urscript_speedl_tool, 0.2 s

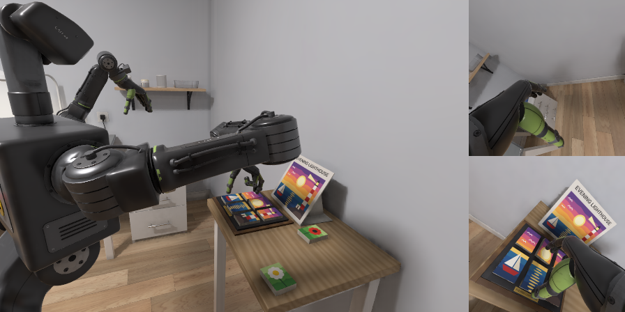R 43 369 765, -10 99 -5, 93 11 35, 90, tips 15 -6 124, 24 99 126, 6 99 126, -10 41 66, -21 39 60. L -417 142 1056, 0 100 0, -59 0 -81, 96, tips 15 12 123, 21 -106 124, 4 -106 125, -13 -107 122, -28 -104 102. Base. Camera 447, 1 30 95, 100 -3 0

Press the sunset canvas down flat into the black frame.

speedl(in_tool([0.008, 0.070, 0.078, 0.08, 0.01, 0.01]), a=5) # right
rq_move(18) # right
set_thumb([0.000, 0.000, 0.000]) # right
set_index([0.000, 0.000, 0.000]) # right
set_middle([0.000, 0.000, 0.000]) # right
set_ring([0.000, 0.000, 0.000]) # right
set_little([0.000, 0.000, 0.000]) # right
speedl(in_tool([0.000, 0.000, 0.000, 0.00, 0.00, 0.00]), a=5) # left
rq_move(0) # left
set_thumb([0.000, 0.000, 0.000]) # left
set_index([0.000, 0.000, 0.000]) # left
set_middle([0.000, 0.000, 0.000]) # left
set_ring([0.000, 0.000, 0.000]) # left
set_little([0.000, 0.000, 0.000]) # left
set_base([0.000, 0.000, 0.00])
